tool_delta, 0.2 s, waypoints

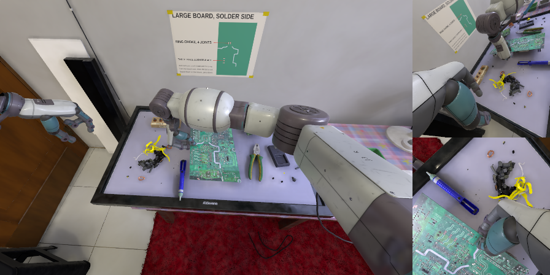R -69 628 458, 73 68 9, -68 73 -8, 0, tips 21 52 152, 30 69 153, 5 69 153. L -453 453 378, 1 100 0, -68 1 -73, 25, tips 22 -26 153, 22 -90 155, 8 -54 93. Base. Head 0 52. Camera 1315, 0 78 62, 100 0 0

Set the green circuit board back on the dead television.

R498539516521501498500t501522491i499482492m502489495 L500500500500501499501t500499500i500500500m500500500 B500500500
